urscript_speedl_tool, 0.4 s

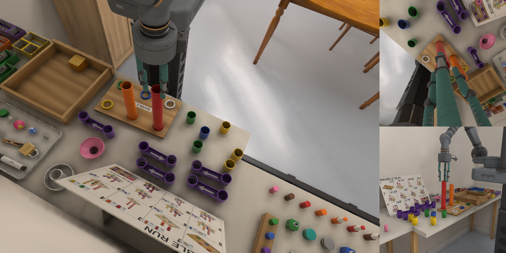R -41 533 426, 0 100 -1, -40 0 -91, 49. Base. Camera 791, 9 87 49, 99 -11 0

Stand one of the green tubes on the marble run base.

speedl(in_tool([0.058, -0.050, -0.112, 0.01, 0.01, -0.04]), a=5)
rq_move(157)
set_base([0.000, 0.000, 0.000])
